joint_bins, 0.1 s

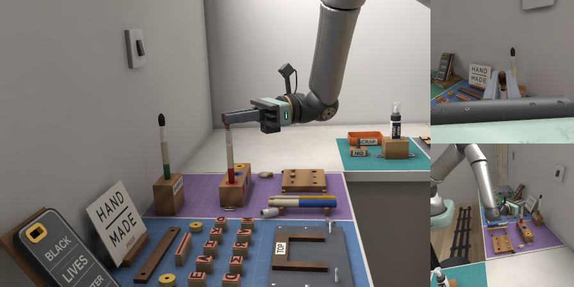R joints 20 47 -23 113 -61 -94 27, 597 -188 193, 88 48 -1, 48 -88 0, 12. Torso joints 518. Base. Camera 442 718 374, 20 -95 -25, -98 -19 -7

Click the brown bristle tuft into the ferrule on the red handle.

128 129 128 128 128 128 127 0 128 128 128 128
